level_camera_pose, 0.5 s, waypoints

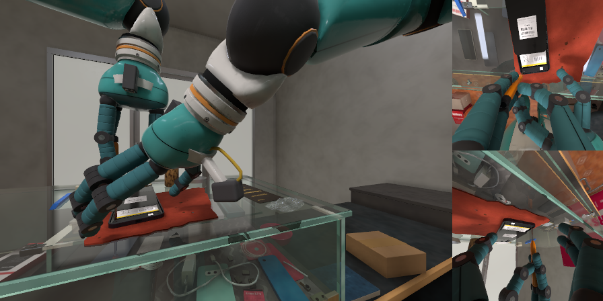R -113 66 206, -64 69 34, -47 0 -88, 100, tips 0 -59 145, 12 58 147, -12 58 147. L -146 22 228, -9 100 -1, 94 9 32, 0, tips 0 -7 136, 12 -23 156, -12 -13 155. Base. Head -22 0. Camera 113, 0 0 100, 100 0 0
R472517301436569534453500412100t500500500i500500500m500500500 L464506307491600499594509532000t500500500i500500500m500500500 B500500500 E500500

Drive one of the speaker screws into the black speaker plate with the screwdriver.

R472516301436569534453500412100m500499500 L463506303495600505579507440001t500498499i499505499m500499500
